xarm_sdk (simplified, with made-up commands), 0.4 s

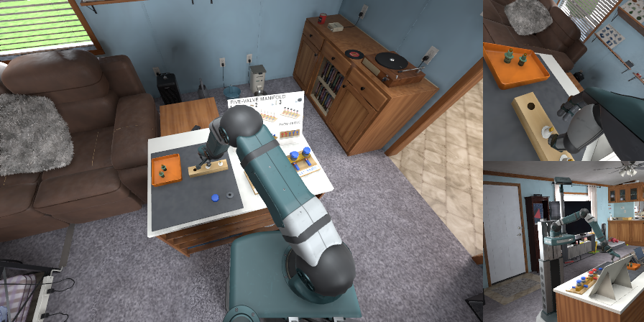R 569 353 911, 0 0 -100, 83 55 0, 36, tips 15 21 124, 24 72 125, 6 72 125. Base. Head 0 56. Camera 10 173 1744, 56 0 -83, 0 -100 0
arm.set_servo_cartesian([568.8, 353.2, 910.9, -179.9, 0.1, 123.4])
arm.set_gripper_position(316)
arm.move_thumb(15.2, 21.3, 124.4)
arm.move_index(24.2, 71.8, 125.5)
arm.move_middle(6.5, 72.2, 125.4)
base.move(0.0, 0.0, 0.0)
head.move(0.0, 56.1)

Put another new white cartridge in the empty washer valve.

arm.set_servo_cartesian([569.5, 353.9, 883.1, -180.0, 0.1, 123.4])
arm.set_gripper_position(241)
arm.move_thumb(15.2, 26.4, 123.9)
arm.move_index(23.7, 67.8, 125.0)
arm.move_middle(6.5, 68.2, 124.9)
head.move(-0.2, 56.1)
